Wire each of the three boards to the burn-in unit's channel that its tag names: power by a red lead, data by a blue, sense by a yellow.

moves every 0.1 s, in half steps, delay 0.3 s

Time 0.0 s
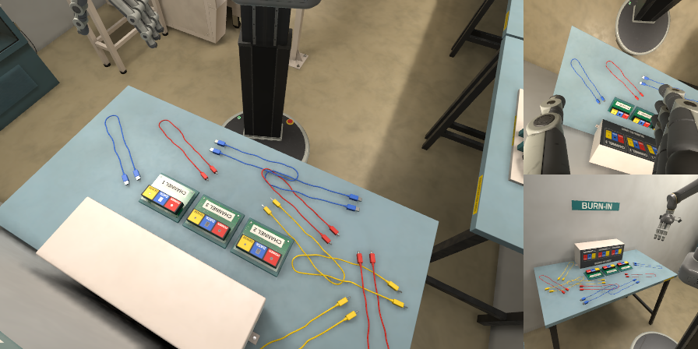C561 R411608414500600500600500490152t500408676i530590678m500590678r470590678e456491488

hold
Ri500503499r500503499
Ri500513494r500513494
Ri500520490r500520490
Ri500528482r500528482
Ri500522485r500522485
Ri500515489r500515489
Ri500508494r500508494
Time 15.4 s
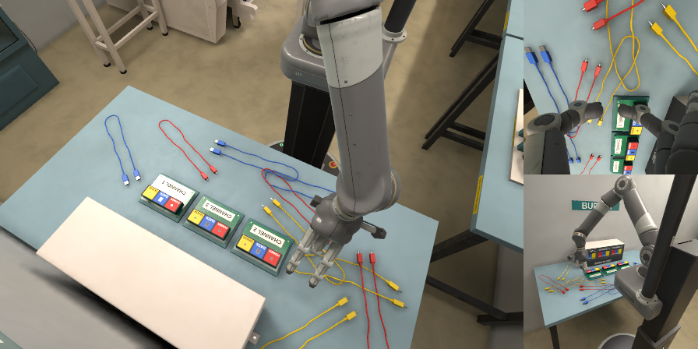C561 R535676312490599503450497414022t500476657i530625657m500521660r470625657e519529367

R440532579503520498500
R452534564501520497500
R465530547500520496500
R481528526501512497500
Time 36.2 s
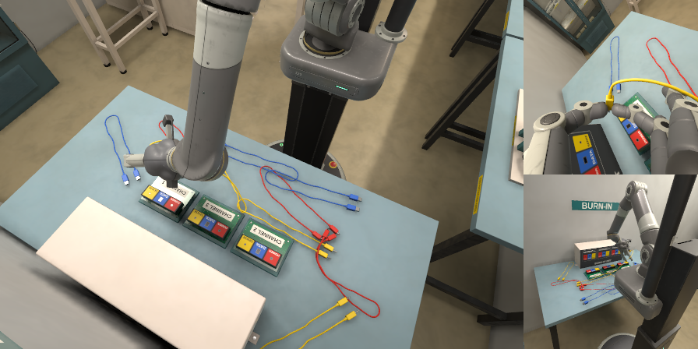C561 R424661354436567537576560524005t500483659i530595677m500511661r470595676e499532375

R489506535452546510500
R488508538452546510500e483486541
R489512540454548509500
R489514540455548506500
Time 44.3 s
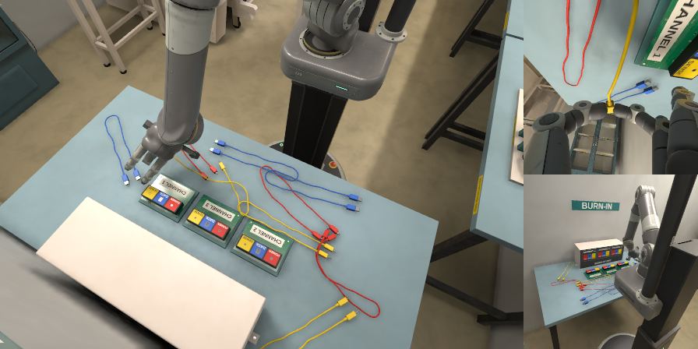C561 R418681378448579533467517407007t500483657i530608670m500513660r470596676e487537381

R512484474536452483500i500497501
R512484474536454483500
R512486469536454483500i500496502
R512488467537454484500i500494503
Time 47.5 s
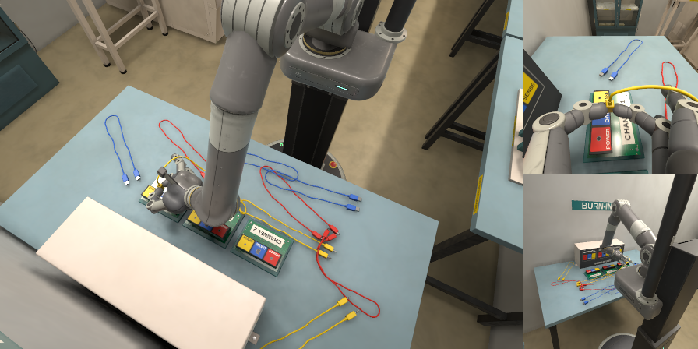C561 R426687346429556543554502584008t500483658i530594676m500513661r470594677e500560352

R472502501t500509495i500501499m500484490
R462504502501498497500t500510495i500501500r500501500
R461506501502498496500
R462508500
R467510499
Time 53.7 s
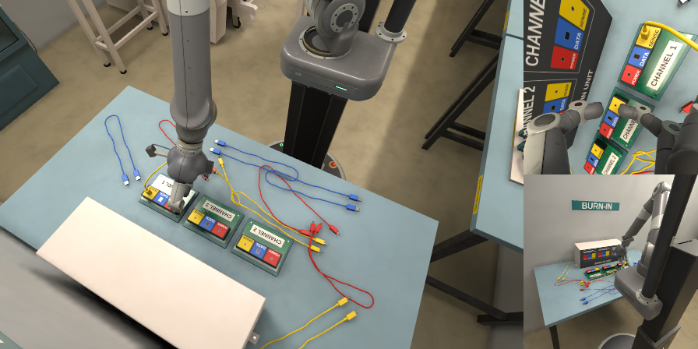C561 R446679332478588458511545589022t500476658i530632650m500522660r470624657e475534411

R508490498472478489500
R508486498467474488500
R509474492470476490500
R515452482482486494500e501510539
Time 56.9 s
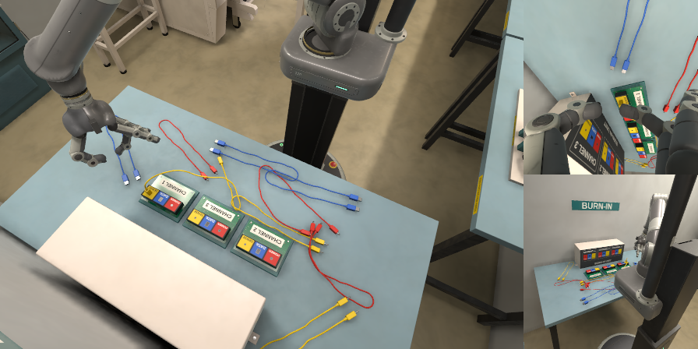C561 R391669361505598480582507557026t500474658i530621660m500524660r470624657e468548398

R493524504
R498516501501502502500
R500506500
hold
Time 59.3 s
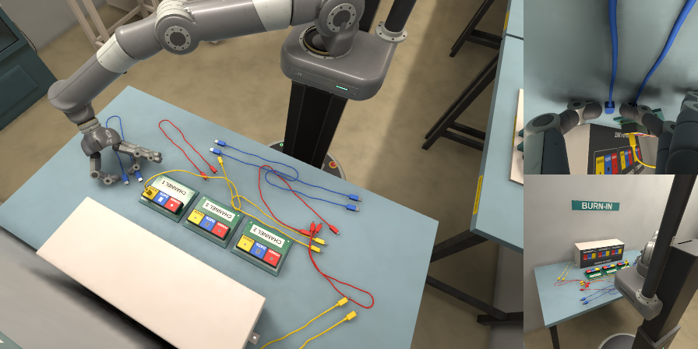C561 R387707364536580451587491548025t500475657i530623658m500523660r470624657e448606414

Rt500502501m500495500
Rt500502501m500495500
Rt500498500m500499499
Rt500500499i500499501m500497498r500497502
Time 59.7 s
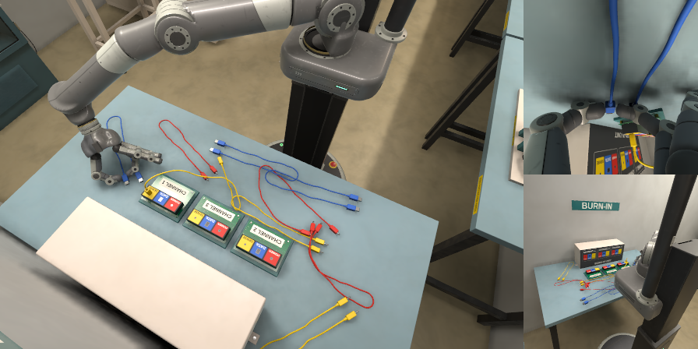C561 R387707364536580451587491548014t500480657i530624658m500517660r470624657e448606414

Rt500501499i500495504m500496497r500493506
Rt500502500i500492507m500495498r500493506
R501504497i500490508r500492506
R500498496i500490508r500492506
R499490494t500503499i500490508r500492506
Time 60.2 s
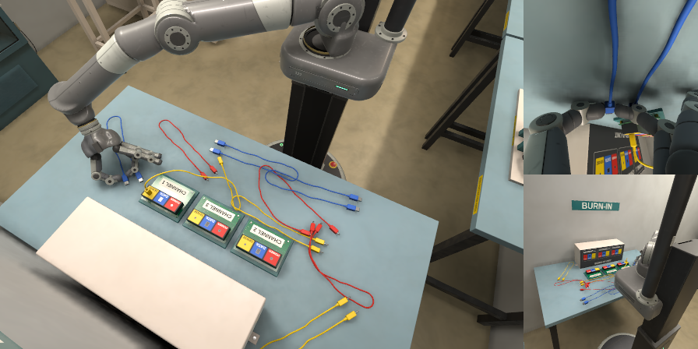C561 R387707364536580452587490548012t500480657i530623659m500515659r470619661e448606414

R498484497i500492506r500492505
R499484498i500492506r500492505e496478509
R498486501r500493504
R498490501t500502500i500496502m500498500
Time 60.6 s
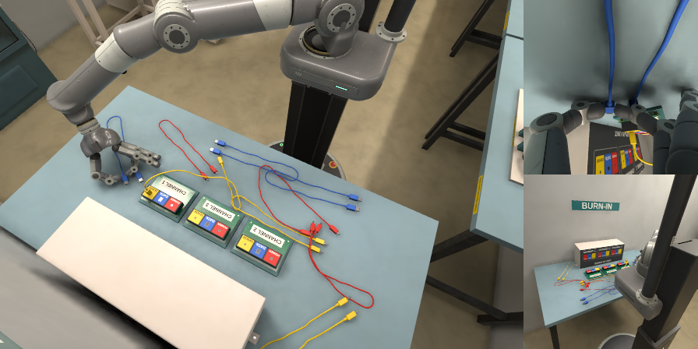C561 R388704363536580451587490548012t500480657i530614666m500515660r470608669e448603413

R500494500i500500499r500501500
Rm500497499r500504498
Ri500500499r500505497
hold
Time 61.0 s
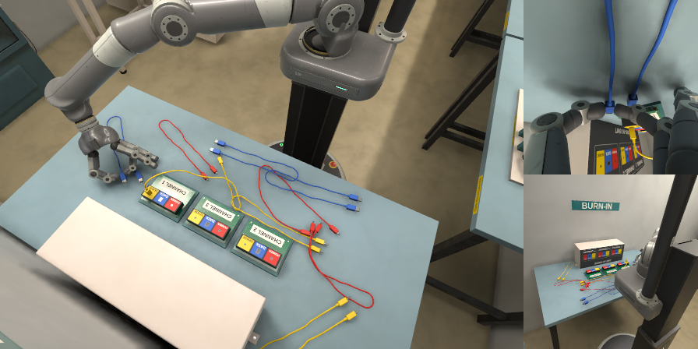C561 R387703363535580451587491548012t500480658i530609668m500516661r470605671e448600415

R500494500t500503498i500499501m500495497
R500480500t500505498i500497503m500492496r500497501
R500462500t500505497i500495503m500491495r500494503
R501442502i500492505m500491496r500492505
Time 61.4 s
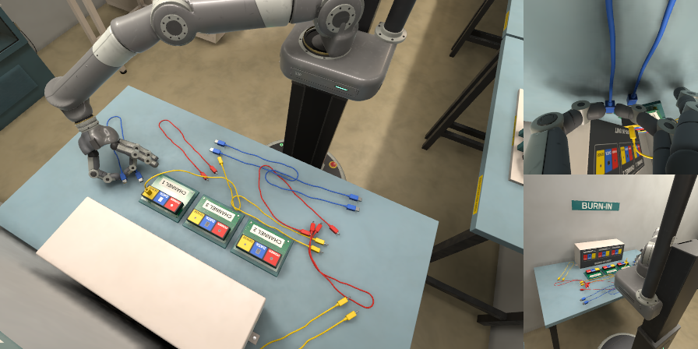C561 R387702363535580451587491548012t500480658i530609668m500515660r470609669e448600415

R501422502t500505498i500492504r500492504
R502410499t500505498i500492504r500492504
R505410497497502502500i500493503m500491496
R514426496489510509500t500507497m500489494r500497502e519398524
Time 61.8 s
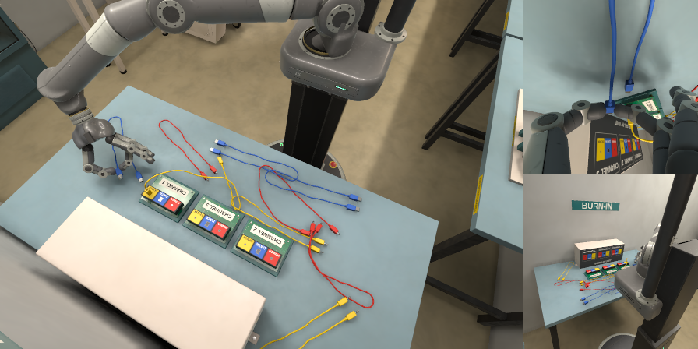C561 R387687363535580451588491548011t500481657i530601673m500515660r470600674e449588415

R520438497485514514500t500505498i500496502m500491496r500497501e529390532
R523446495488516519500t500506497i500498501m500490495e537392527
R526458489492516526500t500507496m500489494
R532464487497514530500t500505498m500491496
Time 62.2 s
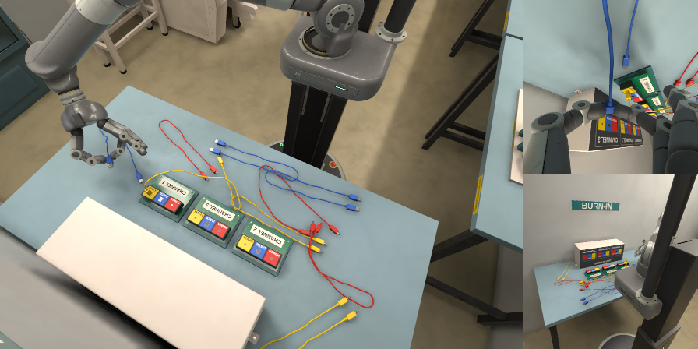C561 R390673363526578443591500542010t500481657i530596676m500515660r470596676e453566419

R539464488503512536500t500505497m500490495
R546466484512508542500t500507496m500488493r500501500
R552472478520504544500t500508495m500486492
R557476475524498544500t500510495m500484491
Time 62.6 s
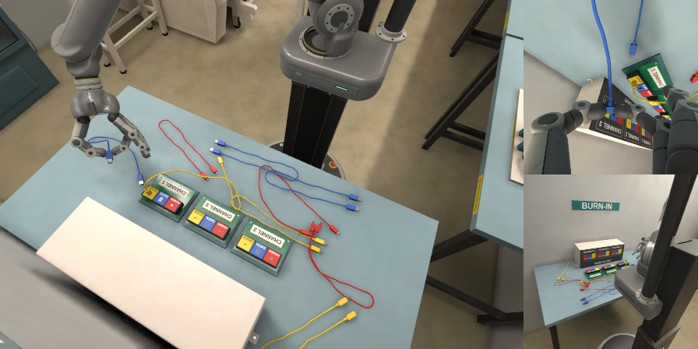C561 R397663359497580440591527531010t500481657i530594676m500515660r470594676e466543421

R560482475529492543500t500511494m500483490
R561486477532490541500m500482490
R562488474533488539500
R561490472534486536500
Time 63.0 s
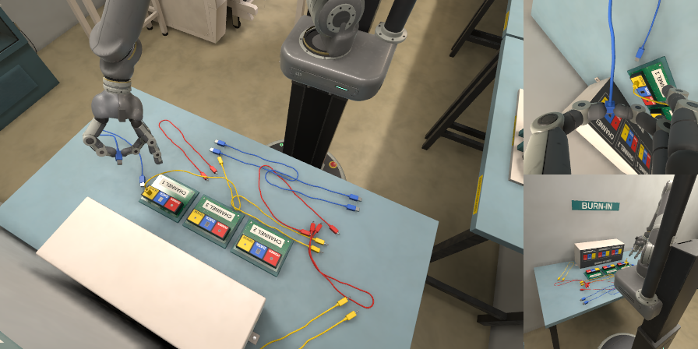C561 R407659355473584453579547539010t500481657i530594676m500514660r470595676e482525417

R557494475537484534500e549478447
R553496475540482534500
R549498473541484536500e540494427
R545504477543486532500e530506426
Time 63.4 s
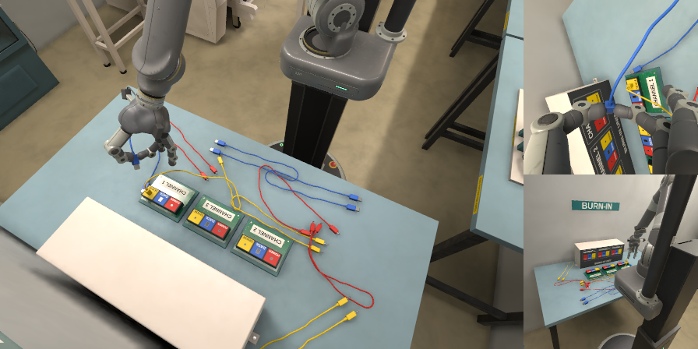C561 R420656350453583471559554560010t500481657i530594676m500514660r470595676e493519412

R539512479547488530500e522518414
R539518476551492530500e518532402
R534524475553500526500
R529530478553508522500
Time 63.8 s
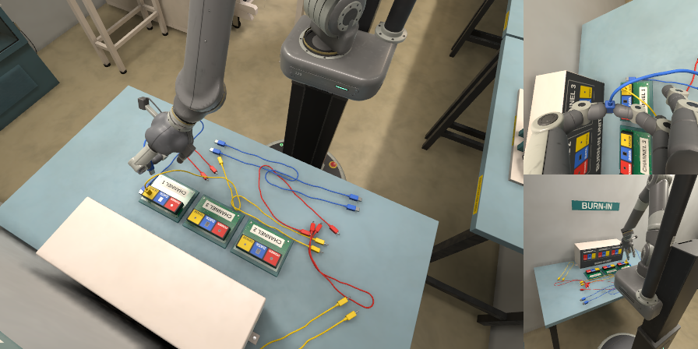C561 R431657345434574493536540585010t500481657i530594676m500514660r470595676e500519396

R521540480551520514500t500511494m500481489
R515550482544528506500
R507568484532526502500
R498584489519518500500
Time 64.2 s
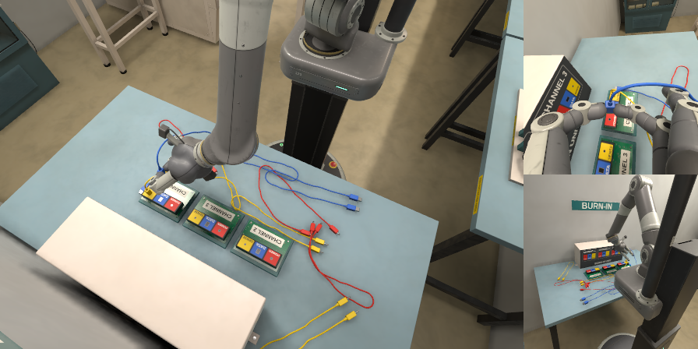C561 R437664342426562526540509591009t500481657i530594676m500514660r470595676e503532373

R492582498509510499500t500509496m500485492r500499501
R490568499t500506498i500499501m500490496r500498501
R493550500t500506497m500489495r500499500
R496534500t500508496m500487493
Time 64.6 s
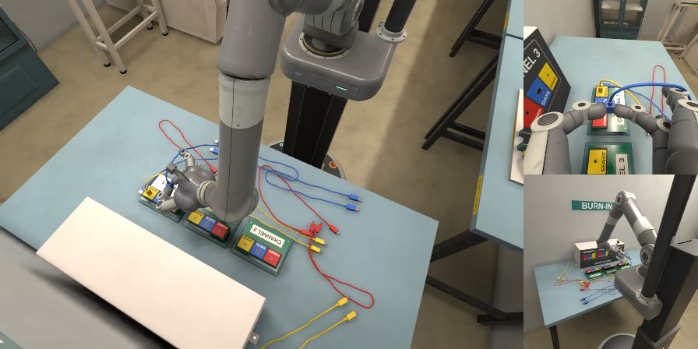C561 R436679341430557543551497586009t500481657i530594676m500514660r470595676e500552357

R497518499
Rt500506497m500490495
hold
Ri500501499
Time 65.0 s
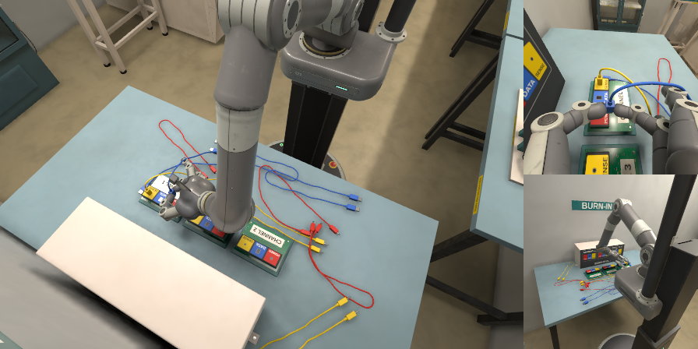C561 R435687341430557543551498586010t500481658i530594677m500514660r470594676e498559354

hold
hold
R487500501t500507497i500501499m500488494r500501500
R472502501t500509495m500484491r500502500
R463506501499502498500r500501500
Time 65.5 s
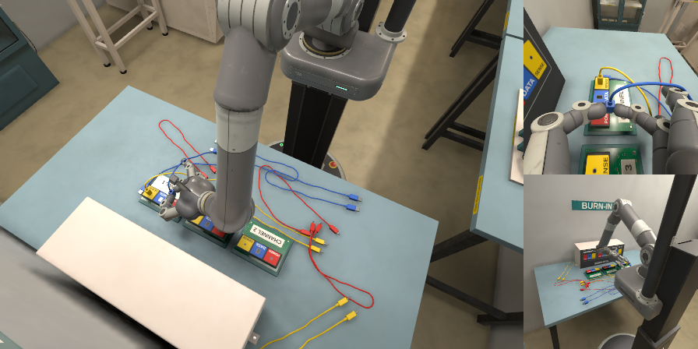C561 R435687341430558542550498586010t500481658i530594676m500514660r470594676e498559354

R461506501t500510495
R462508500r500499500
R468510501
R481514500
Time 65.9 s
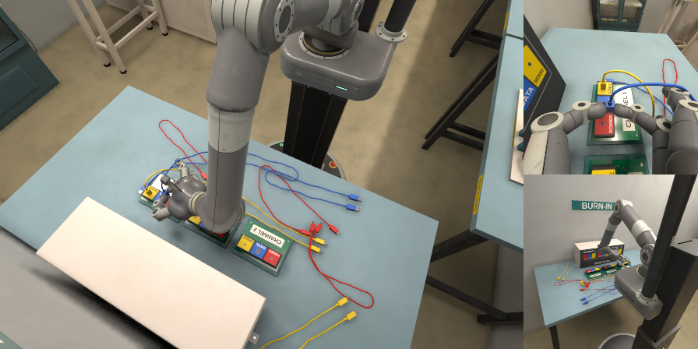C561 R428688341431558543551498586010t500481658i530595676m500514660r470595676e495561355

R493516500
R498514501
R500512500
R500512500
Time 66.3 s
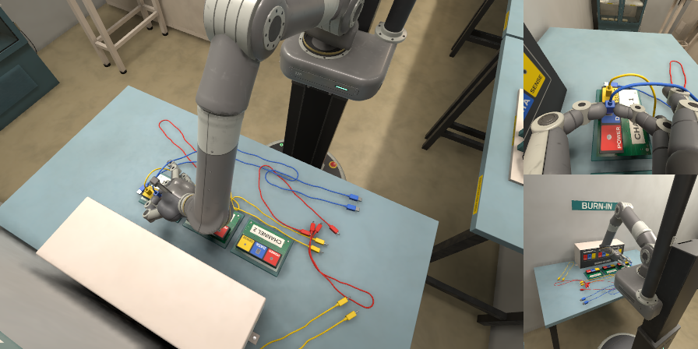C561 R423691341431558543551498586010t500481658i530595676m500514660r470595676e493564354

R500512500
R500512500t500512494m500481489
Rt500514493m500478487
Rt500515491m500475484
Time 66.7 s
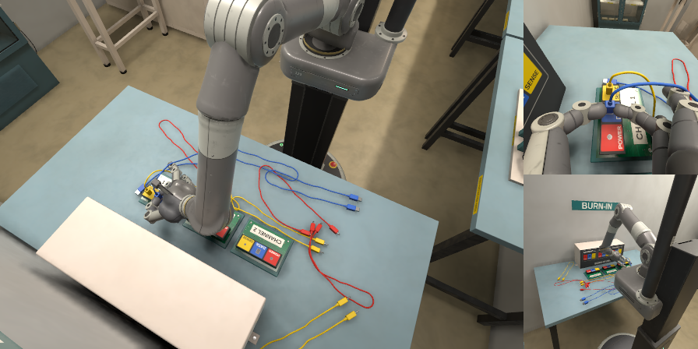C561 R423693341431558543551498586009t500481657i530595676m500514660r470595676e493566354

Rt500517490i500500501m500473482
Rt500519489m500470480
Rt500520488m500469478
hold
